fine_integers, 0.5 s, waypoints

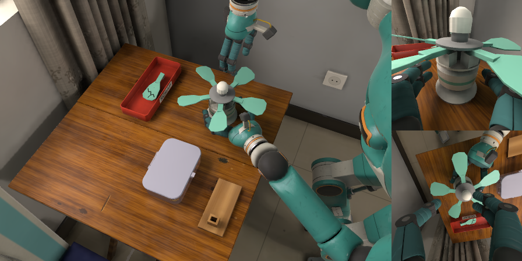R 438 -187 845, 1 1 -100, 49 87 1, 60, tips 0 -39 145, 12 38 147, -12 38 147. L 469 -161 678, 54 -83 -14, -84 -55 0, 96, tips 0 57 146, 12 -55 146, -12 -55 146. Base. Camera 460 447 1451, 9 -56 -82, -99 -9 -4
43846,-18723,84501,8009,30271,186,5952,0,-3865,14525,1151,3774,14674,-1152,3820,14677,46929,-16072,67807,17499,-9440,15266,9568,0,5745,14550,1151,-5526,14614,-1152,-5541,14648,0,0,0

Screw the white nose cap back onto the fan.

42084,-19282,86534,8022,30318,171,5996,0,-3922,14533,1152,3815,14675,-1151,3833,14688,42363,-9292,68195,17489,-9442,15276,10072,0,5899,14533,1151,-5814,14597,-1151,-5853,14623,-8,4,0
